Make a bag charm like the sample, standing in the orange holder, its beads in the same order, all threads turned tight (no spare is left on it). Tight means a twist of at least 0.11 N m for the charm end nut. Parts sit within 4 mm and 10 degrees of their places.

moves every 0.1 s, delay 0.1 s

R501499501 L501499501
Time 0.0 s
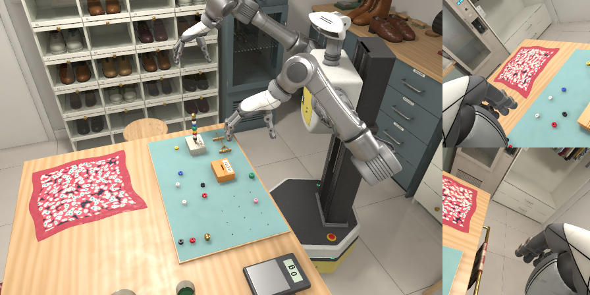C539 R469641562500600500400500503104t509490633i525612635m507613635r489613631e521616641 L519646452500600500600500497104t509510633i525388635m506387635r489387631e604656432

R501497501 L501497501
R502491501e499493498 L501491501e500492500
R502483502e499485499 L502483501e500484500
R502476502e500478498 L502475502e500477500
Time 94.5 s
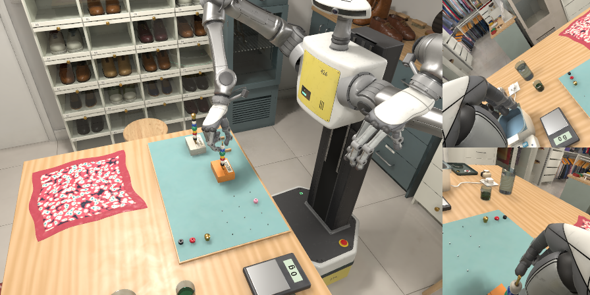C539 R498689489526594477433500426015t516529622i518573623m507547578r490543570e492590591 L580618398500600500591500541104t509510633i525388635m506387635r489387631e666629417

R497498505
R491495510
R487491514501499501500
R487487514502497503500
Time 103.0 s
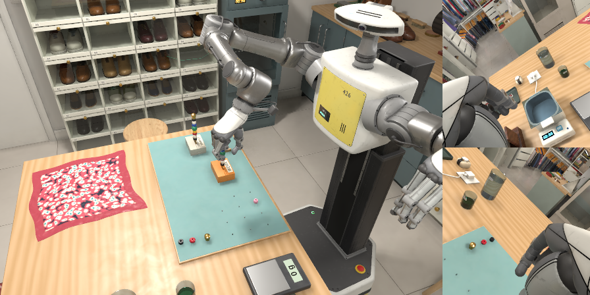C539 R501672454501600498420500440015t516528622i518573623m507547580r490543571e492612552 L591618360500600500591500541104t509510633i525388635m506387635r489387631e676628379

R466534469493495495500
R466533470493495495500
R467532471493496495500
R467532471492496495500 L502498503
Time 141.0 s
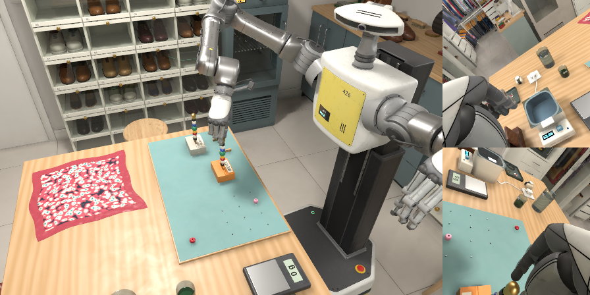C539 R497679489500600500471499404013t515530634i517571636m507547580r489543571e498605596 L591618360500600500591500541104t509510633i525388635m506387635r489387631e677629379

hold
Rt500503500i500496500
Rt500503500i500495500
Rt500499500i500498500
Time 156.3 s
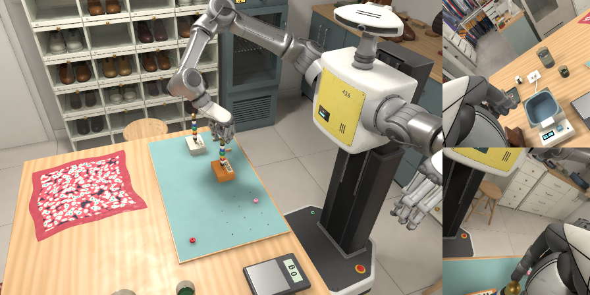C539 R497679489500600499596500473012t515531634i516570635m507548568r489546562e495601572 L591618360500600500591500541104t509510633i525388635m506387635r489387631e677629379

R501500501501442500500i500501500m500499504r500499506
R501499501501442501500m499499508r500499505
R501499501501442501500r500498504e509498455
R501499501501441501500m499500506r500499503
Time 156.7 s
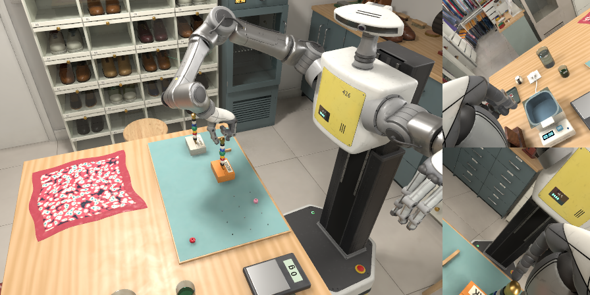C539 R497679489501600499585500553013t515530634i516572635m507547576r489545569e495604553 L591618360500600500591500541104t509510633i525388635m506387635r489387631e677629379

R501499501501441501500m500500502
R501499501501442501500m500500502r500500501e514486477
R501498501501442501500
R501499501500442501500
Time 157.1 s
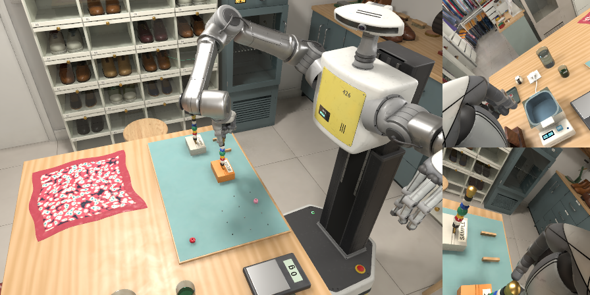C539 R497679489501600500517500598013t515530634i516572635m507547579r489544571e500600541 L591618360500600500591500541104t509510633i525388635m506387635r489387631e677629379

R501499501500441501500
R501499501500441501500e509480510
R501499501500442501500
R501498501500442501500
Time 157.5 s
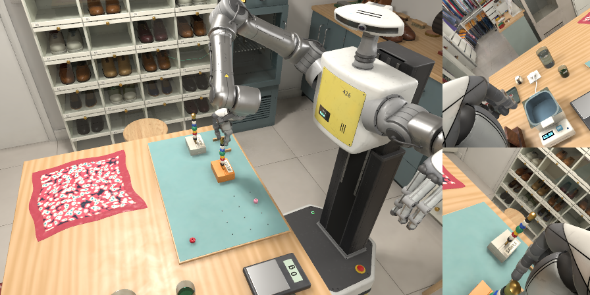C539 R497680489501600500438500579013t515530634i516572635m507547580r489544571e503593543 L591618360500600500591500541104t509510633i525388635m506387635r489387631e677629379

R501498501499442501500
R501499502499442500500e497493544
R501499502499442500500
R501499502499442500500
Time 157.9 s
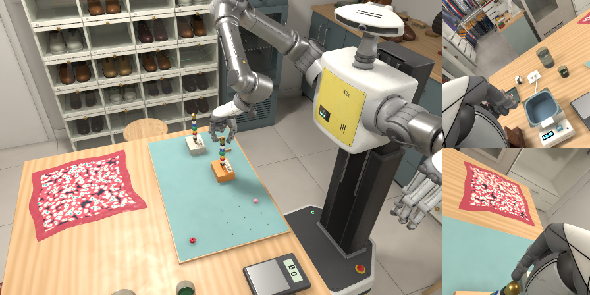C539 R497679489500600501400500507013t515530634i516572635m507547580r489544571e503588558 L591618360500600500591500541104t509510633i525388635m506387635r489387631e676629379

R501499502499442500500e494513561
R501499502499445500500
R501499501499448499500
R501499501498457499500
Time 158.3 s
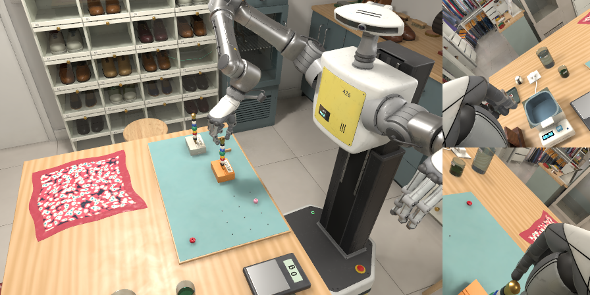C539 R498679489499600502426501433013t515530634i516572635m507547580r489544571e501592581 L591618360500600500591500541104t509510633i525388635m506387635r489387631e677629379

R500499501498469499500
R500499501498483499500e498511513
hold
hold
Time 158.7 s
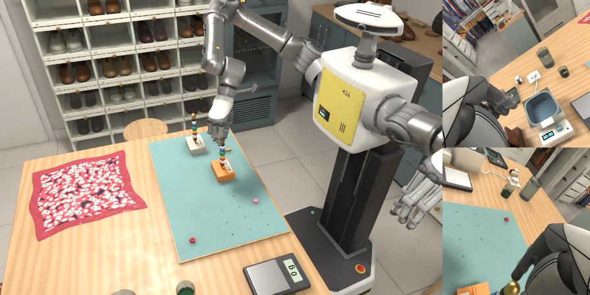C539 R497679489499600500457500410013t515530634i516572635m507547580r489544571e499599592 L591618360500600500591500541104t509510633i525388635m506387635r489387631e677629379

hold
Ri500499500
Rt501504500i500495500
hold
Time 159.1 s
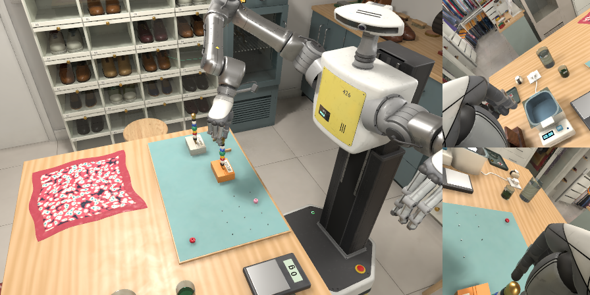C539 R497679489500600500457500410013t515530634i517571636m507547580r489544571e499599593 L591618360500600500591500541104t509510633i525388635m506387635r489387631e677629379

Ri500495500
Rt500503501i500494500
hold
Rt500499500i500498500
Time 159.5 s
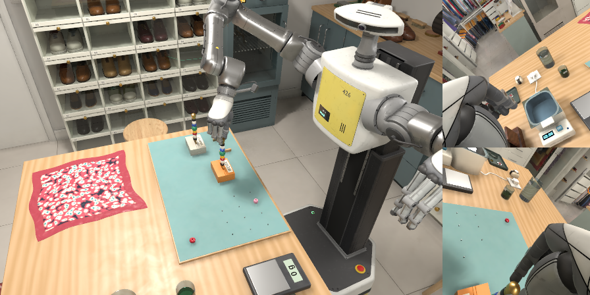C539 R497679488500600500457500410006t516534635i517565636m507547580r489544571e499599593 L591618360500600500591500541104t509510633i525388635m506387635r489387631e677629379

Rt501515495i502486495m500500499r500500499
Rt504530487i506471486m500500497r500500497
Rt505542479i508461477m500500496
R501499502500501500500t505540480r500500497
R501499502500508500500t505541479i508461477m500500497r500500497
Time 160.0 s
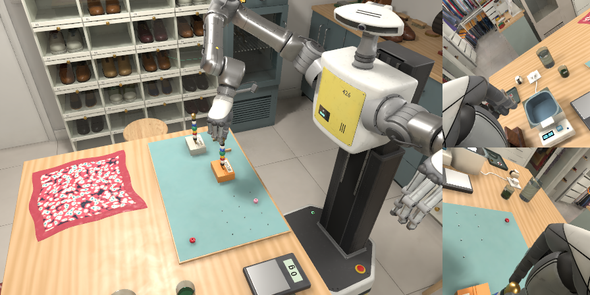C539 R497679488500600500456500410003t516536634i517563635m507547577r489544569e499599593 L591618360500600500591500541104t509510633i525388635m506387635r489387631e677629379

R501499502500519500500t505540479m500500497r500500497
R501500501501532500500t505540479m500500497r500500497
R501500501501542500500t505540480m500500497r500501497
R501500501501547501500t505540480m500500497r500501497e504480451
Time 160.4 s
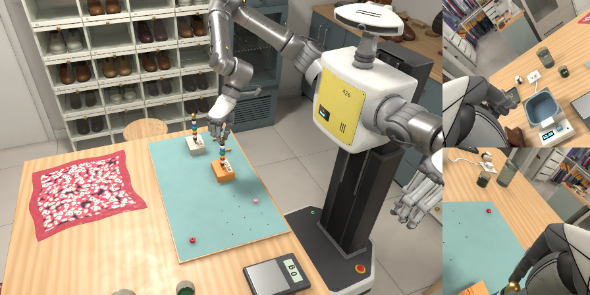C539 R497679489501600500430500429003t516536634i518563635m507547574r489544565e500595588 L591618360500600500591500541104t509510633i525388635m506387635r489387631e677629379

R500500501501549501500t505540480m500500497r500501497
R500500502501550501500t505540479m500500497
R500500502501549501500t505540479m500500497r500501498e505492445
R501500502501549500500t505540479m500501498
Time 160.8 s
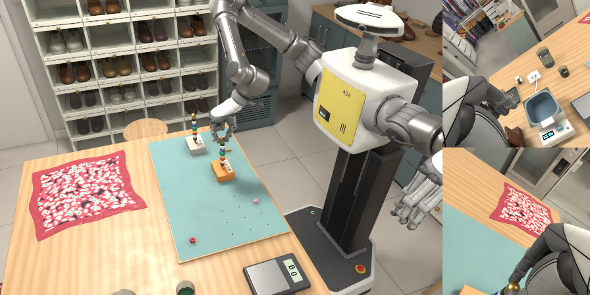C539 R497679489500600499400500491003t516536634i518563635m507547570r489545562e502589569 L591618360500600500591500541104t509510633i525388635m506387635r489387631e676629379

R501500502501549500500t506540479m500501498r500501499
R501500502501549500500t506540479m500501499e503507458
R501500502501549500500t506540480
R502500502501549500500t506540480
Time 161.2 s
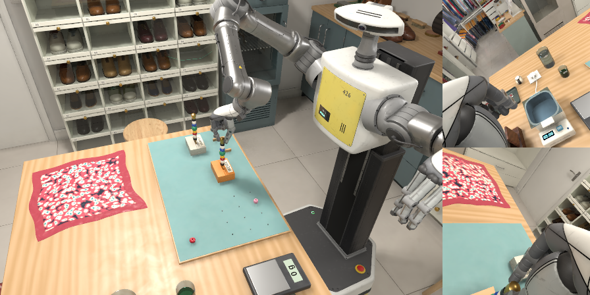C539 R497679489500600499418500557003t516536634i518563635m507548568r489546560e504589551 L591618360500600500591500541104t509510633i525388635m506387635r489387631e677629379

R502500502501549499500t506540480
R501500501500548499500t506540479e497516481
R501500501500548500500t506540479
R501500502500548500500t506540479
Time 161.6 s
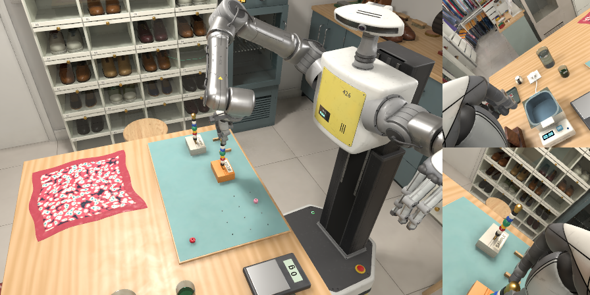C539 R497679489500600500474500597003t516536634i518563635m507548568r489546560e503594541 L591618360500600500591500541104t509510633i525388635m506387635r489387631e677629379

R501500502500548499500t506540479
R500500502500548499500t506540479e490516505
R500500501499548500500t506540479
R501500501499548500500t506540479
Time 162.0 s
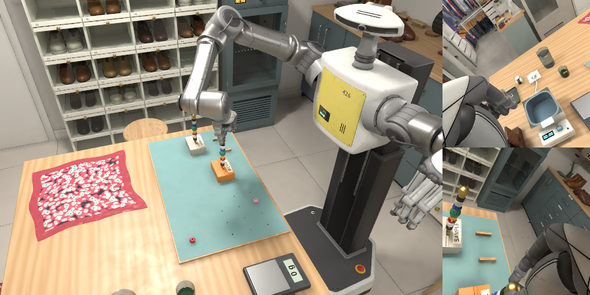C539 R497679489500600501542499591003t516536634i518563635m507548568r489546560e500600541 L591618360500600500591500541104t509510633i525388635m506387635r489387631e677629379

R501500502499549500500t506540479
R500500502499549500500t506540479e491505526
R500500502499549500500t506540479
R501500501499548500500t506540479
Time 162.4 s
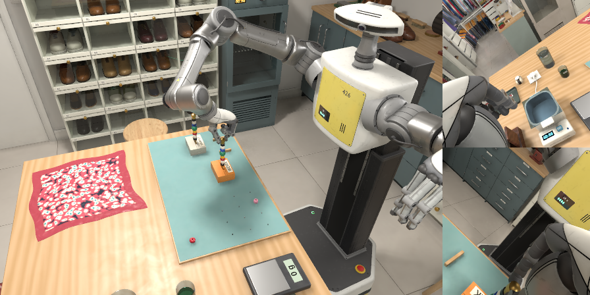C539 R498679489499600501590500543003t516536634i518563635m507548568r489546560e496603550 L591618360500600500591500541104t509510633i525388635m506387635r489387631e677629379

R501500501499548500500t506540479
R500500502499549500500t506540479e500495541
R500500502498549500500t506540479
R501500502498549500500t506540479
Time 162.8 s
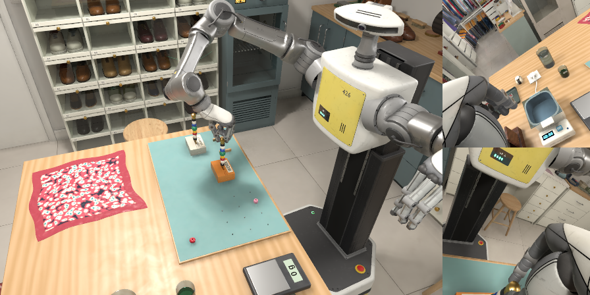C539 R498680489500600502597500474003t516536634i518563635m507548568r489546560e494602565 L591618360500600500591500541104t509510633i525388635m506387635r489387631e677629379

R501500502498548500500t506540479e510487539
R500500501499548501500t506540479
R500500501499548501500t506540479
R501500501499544501500t506540479
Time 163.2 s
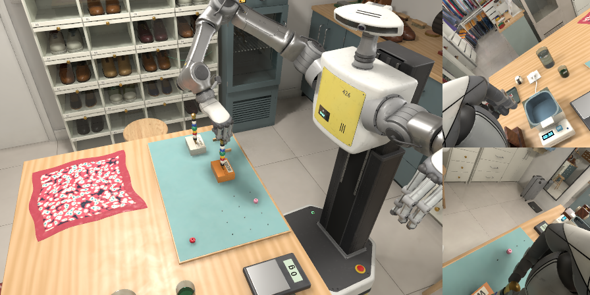C539 R497680488501600501558501419003t516536634i518563635m507548568r489546560e498596581 L591618360500600500591500541104t509510633i525388635m506387635r489387631e677629379

R501500502499537501500t506540479
R500500502499528501500t506540479
R500500502499521501500t506540479
R501500502500512501500t506540479
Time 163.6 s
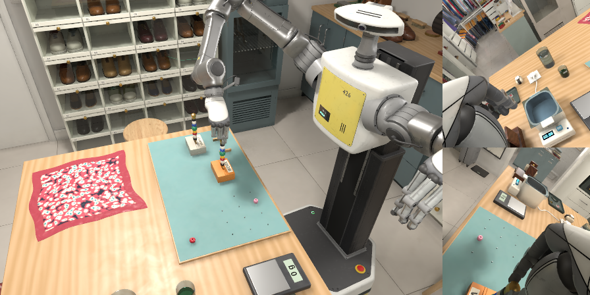C539 R497680488501600500513500401003t516536634i518563635m507548568r489546560e505587586 L591618360500600500591500541104t509510633i525388635m506387635r489387631e677629379

Rt506540479
Rt506540479
Rt507540479
Rt505533485i505468483
Rt502513496i502487495
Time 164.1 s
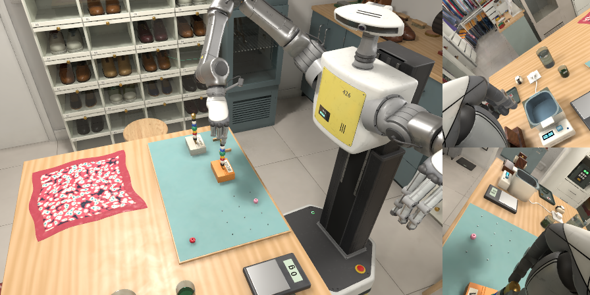C539 R497680488500600500506500400003t516536634i518563635m507548568r489546560e507584586 L591618360500600500591500541104t509510633i525388635m506387635r489387631e676629379

R500499501t500499500i500501500
hold
hold
Rt500500499i499500500
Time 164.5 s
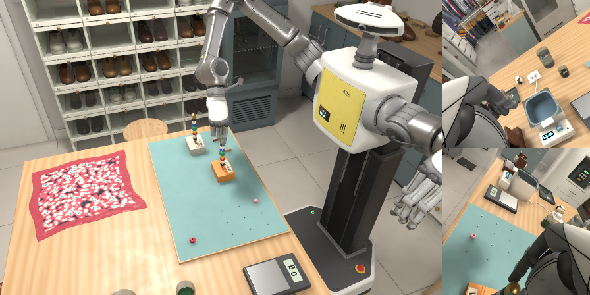C539 R497679488500600500506500400007t516534634i518565636m507548568r489546560e507583585 L591618360500600500591500541104t509510633i525388635m506387635r489387631e677629379

Rt500498500i500502500
Rt499495500i499506500m500500502r500499503
Rt499492500i499511499m500497505r500499506
Rt499493500m500500506r500497507
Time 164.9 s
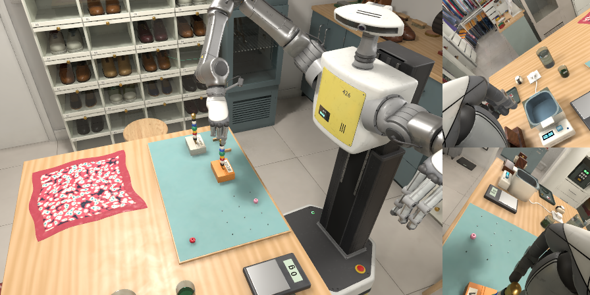C539 R497679488500600500506500400010t516532634i518567636m507548568r489546561e507583585 L591618360500600500591500541104t509510633i525388635m506387635r489387631e677629379

Ri499505500m500500507r500498507
Rm500500507r500499505
hold
Rm500500502
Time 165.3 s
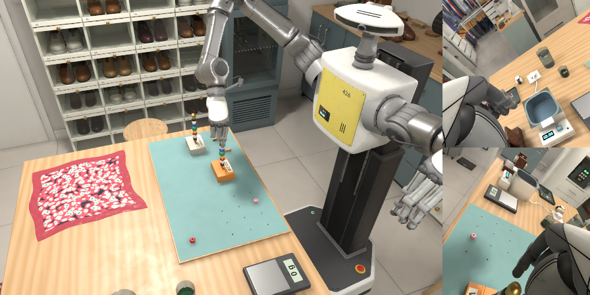C539 R497680488500600500506500400020t514525634i516576635m507547576r489543570e507583585 L591618360500600500591500541104t509510633i525388635m506387635r489387631e677629379

R501498502m500500502r500500501
R501494502
R501488501
R500483501
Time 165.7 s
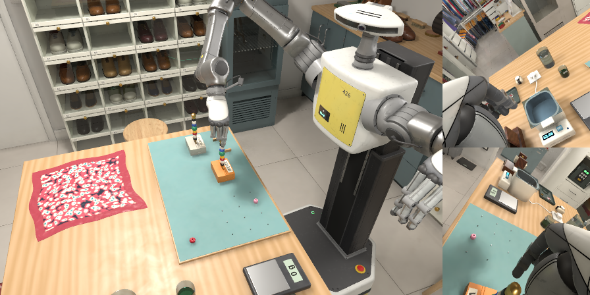C539 R497679488500600500506500400020t514525634i516576636m507546580r489543571e508583586 L591618360500600500591500541104t509510633i525388635m506387635r489387631e677629379

R498479501
R494474501e504497508
R490469501e501502510
R487467501e499504510
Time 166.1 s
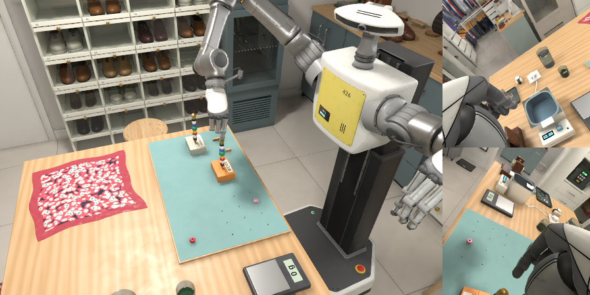C539 R496670488500600500506500400020t514525634i516576636m507546580r489543571e510580588 L591618360500600500591500541104t509510633i525388635m506387635r489387631e677629379

R488469501e499504508
R493479501e498503504
Re499502501
hold
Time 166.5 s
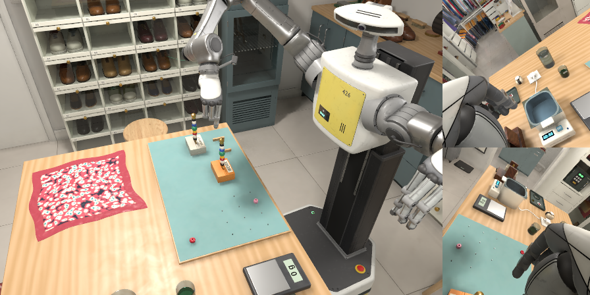C539 R492659488500600500506500400020t514525634i516576636m507546580r489543571e511581591 L591618360500600500591500541104t509510633i525388635m506387635r489387631e677629379

hold
hold
hold
hold
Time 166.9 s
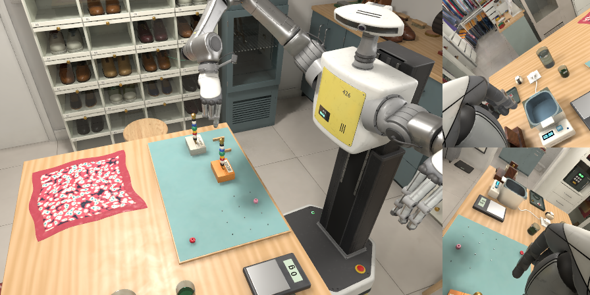C539 R492658488500600500506500400020t514525634i516576636m507546580r489543571e511581592 L591618360500600500591500541104t509510633i525388635m506387635r489387631e677629379

hold
hold
hold
hold
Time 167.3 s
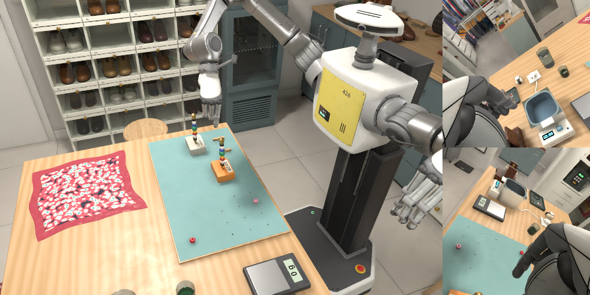C539 R492658488500600500506500400020t514525634i516576636m507546580r489543571e511581592 L591618360500600500591500541104t509510633i525388635m506387635r489387631e677629379

R500499502
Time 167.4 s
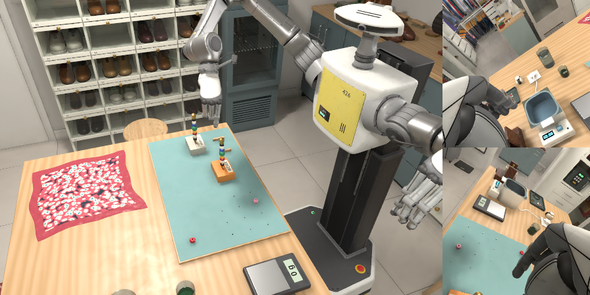C539 R492658488500600500506500400020t514525634i516576636m507546580r489543571e511581592 L591618360500600500591500541104t509510633i525388635m506387635r489387631e677629379

done
